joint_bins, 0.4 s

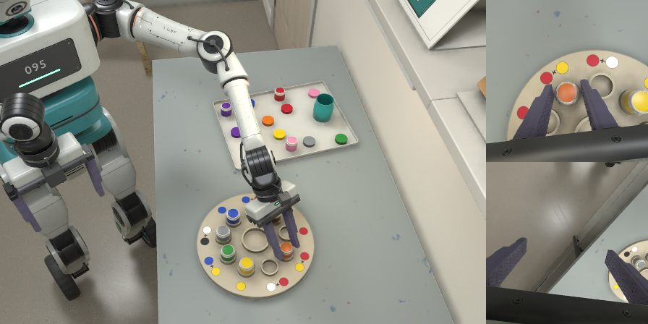R joints 116 25 -95 87 -67 98 -118, 466 -100 313, 0 0 -100, 0 100 0, 128. L joints 89 30 -115 53 -89 43 28, 718 299 53, 47 0 -88, -1 -100 0, 44. Torso joints 376. Camera 1108 -157 1123, -49 39 -78, 62 79 1

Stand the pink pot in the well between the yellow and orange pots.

128 128 128 128 128 128 128 255 130 129 128 130 128 130 129 99 128
